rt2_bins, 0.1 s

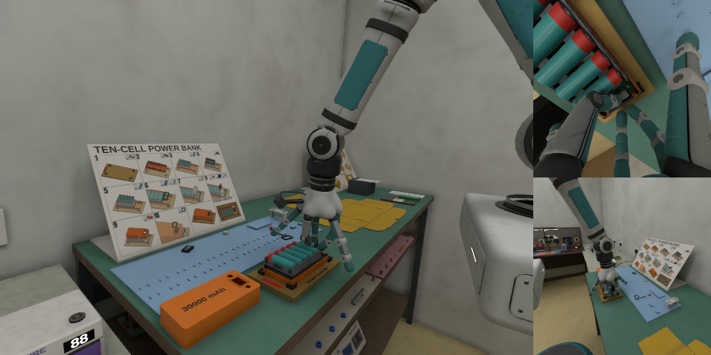R 442 -51 40, 7 -9 -99, -16 -98 7, 14, tips 0 -15 147, 105 -34 137, 9 12 147, -9 12 147, -103 -33 137. Base. Camera 221 526 305, 53 -83 -16, -84 -54 3

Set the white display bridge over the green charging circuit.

0 128 128 128 128 128 128 232 128 128 128 128 127 127 127 128 128 128 128 128 127 128 127 128 128 128
